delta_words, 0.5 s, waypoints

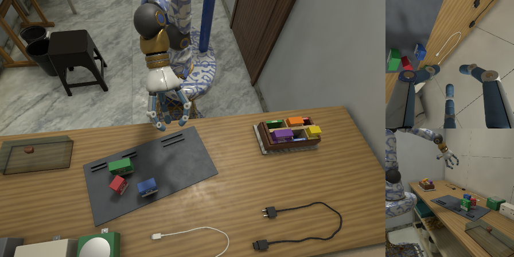R -32 484 297, 20 75 -63, 30 -66 -69, 45, tips 0 -31 147, 26 15 146, -26 15 146. Base. Camera 1610, 5 87 50, 100 -6 0

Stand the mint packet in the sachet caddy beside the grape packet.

R left 163 down 126 near 26 tipaway 18 cw 8 tipleft 12 open 1t500500500i500500500m500500500 B500500500
